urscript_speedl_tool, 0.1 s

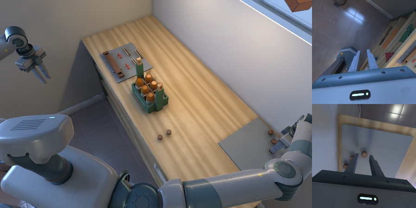R 630 960 373, 0 100 0, -85 0 -53, 42. L -576 775 678, 0 100 0, 35 0 94, 24. Base. Camera 1034, 0 83 56, 100 0 0

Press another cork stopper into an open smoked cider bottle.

speedl(in_tool([-0.003, 0.010, 0.003, 0.00, 0.00, 0.00]), a=5) # right
rq_move(171) # right
speedl(in_tool([0.000, 0.000, 0.000, 0.00, 0.00, 0.00]), a=5) # left
rq_move(208) # left
set_base([0.000, 0.000, 0.00])
